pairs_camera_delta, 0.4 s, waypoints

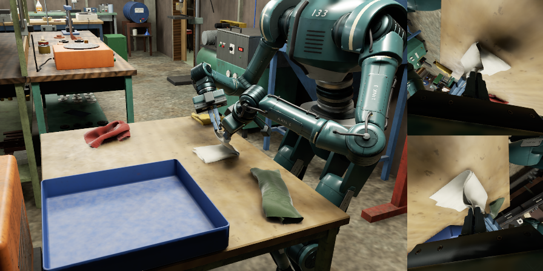R 47 -29 1246, 26 92 -29, 96 -28 -2, 3. L 78 -4 1176, -27 46 85, -73 48 -49, 3. Base. Camera 518, 2 -93 -37

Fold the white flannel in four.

R: position x=-33 y=+20 z=-6 rotation rx=+4.1 ry=+14.2 rz=-4.4 grip=+1 | L: position x=-32 y=+22 z=-7 rotation rx=+4.3 ry=-7.2 rz=-13.4 grip=+1 | base forward=+0 left=+0 turn_left=+0.0
